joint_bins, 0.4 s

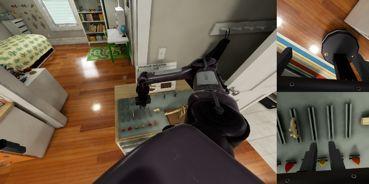R joints 77 69 -102 105 -68 -11 155, 402 -335 953, -1 0 -100, -50 -87 0, 20. L joints 146 53 -135 117 -80 29 144, 420 276 1220, 0 0 -100, 0 -100 0, 110. Torso joints 878. Base. Head -40 48. Camera 116 -51 1588, 51 -43 -75, -64 -77 0

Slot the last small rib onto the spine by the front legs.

118 80 131 92 133 125 139 47 129 128 128 129 128 128 129 255 128 128 128 128 128 128
